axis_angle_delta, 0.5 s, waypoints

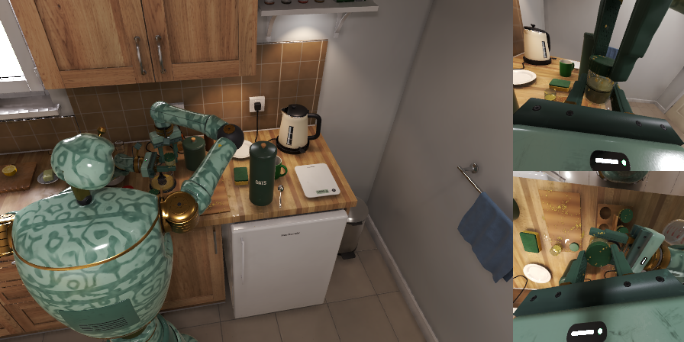R 466 -201 272, 0 0 -100, -31 95 0, 43. L 465 -213 227, -17 -99 1, -99 17 2, 41. Base. Camera -711 -297 1215, 73 -16 -67, -20 -98 2

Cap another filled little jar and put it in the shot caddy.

right position: 0.2 0.0 0.0; rotation: 0.01 -0.01 -1.00 60.8; gripper: 3.3
left position: -0.2 -0.2 0.1; rotation: -0.32 -0.92 -0.23 0.7; gripper: 3.0
base: 0.0 0.0 0.0
